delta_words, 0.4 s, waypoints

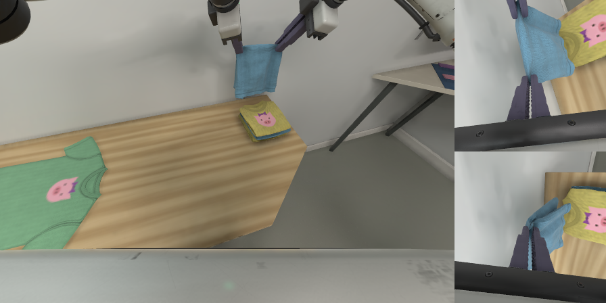R 171 195 564, -33 77 54, 8 59 -80, 6. L 36 196 550, 23 77 60, 8 60 -80, 5. Base. Head 0 54. Camera 1266, 0 81 59, 100 0 0

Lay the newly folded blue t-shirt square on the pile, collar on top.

R right 16 down 19 away 49 tipaway 6 ccw 11 close 1 L right 22 down 17 away 22 tipaway 6 ccw 11 close 5 B500500500 E500500
